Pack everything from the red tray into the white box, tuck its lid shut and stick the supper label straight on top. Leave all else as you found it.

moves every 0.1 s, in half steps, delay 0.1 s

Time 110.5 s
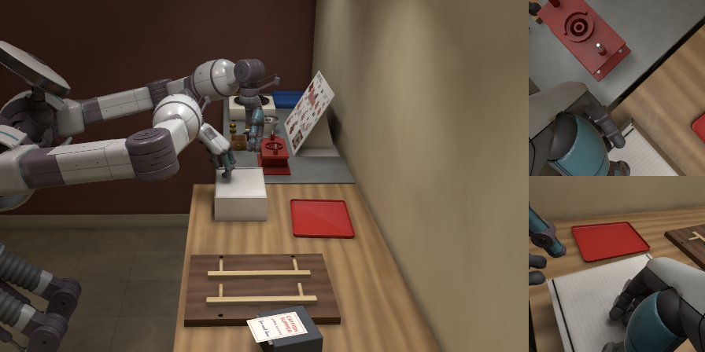C523 R471690704511594531574513434033t521532653i530584655m506587655e436636590 L498677722494569428490427432021t521462653i530422654m506418654e405656799

R508480423493490491500e478488424 Lt501496499i500503499m500501499
R510488406493488489500e469488407 Lt501500500i500499500m500501500
R510494397493488489500e463498394 Li500499500m500500501
R509498394493486489500e457506393 Lt500497500i500501500m500501500
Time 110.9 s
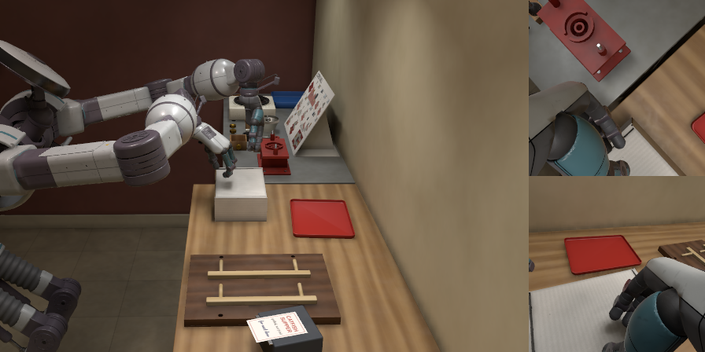C523 R473685689515595528579506439032t521532653i530584655m506585654e431633575 L498677722494569428490427432018t522460653i530424654m506419654e405656799

R509504394493486489500e450510391 Lt500493498i500505499m500502499
R511504395493486489500e445508397 Lt500491498i500506499m500503499
R511502395493486489500e438512396 Lt500504501i500497501m500501501
R509504394493486489500e433522397
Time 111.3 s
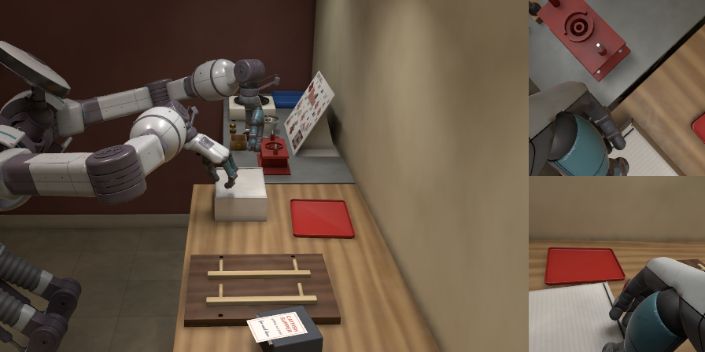C523 R475686666520595525585496448032t521532653i530584655m506585654e420635552 L498677722494569428490427432011t522455651i530427653m506421654e405656800

R509506394494486487500e425522399
R509506394494486487500
R508504396494486487500
R508504396494484487500e405534409
